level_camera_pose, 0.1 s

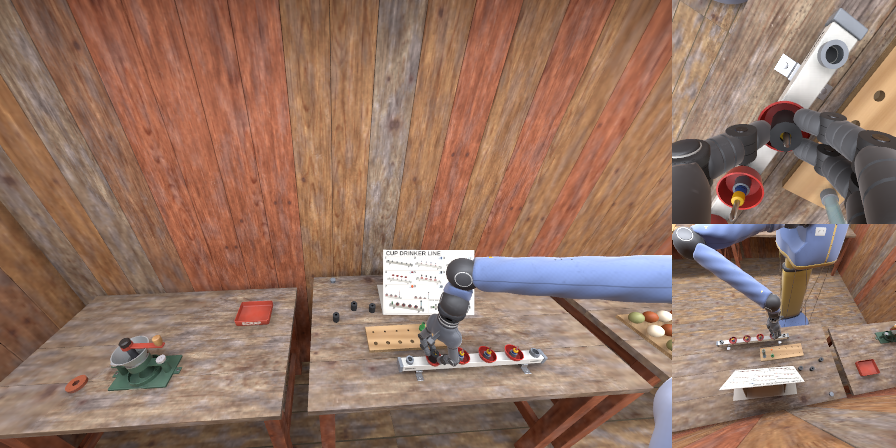R 348 791 462, 1 100 2, -53 -1 85, 19, tips 0 -23 176, 15 18 177, -15 20 178. Base. Camera 886, 0 50 87, 100 0 0
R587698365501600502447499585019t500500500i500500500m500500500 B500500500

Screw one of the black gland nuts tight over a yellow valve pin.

R587698366502600502486499599005t500511495i500492497m500490497
